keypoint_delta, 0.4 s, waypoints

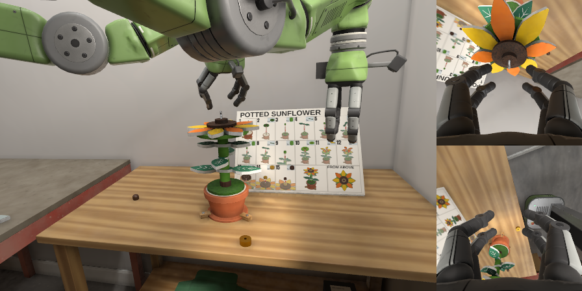R 239 123 505, 0 100 0, -48 0 -88, 49, tips 18 -33 147, 18 32 147, -18 32 146, -18 -32 147. L 3 62 704, -14 87 48, -96 1 -29, 57, tips 19 36 146, 18 -38 147, -18 -33 147, -18 33 147. Base. Camera 402, -2 26 97, 100 7 0

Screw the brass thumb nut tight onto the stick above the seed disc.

R500500499500500502500500502t500500500i500501500m500499500r500500500 L521486473491508457465508491t500498500i500503500m500500500r500500500 B500500500
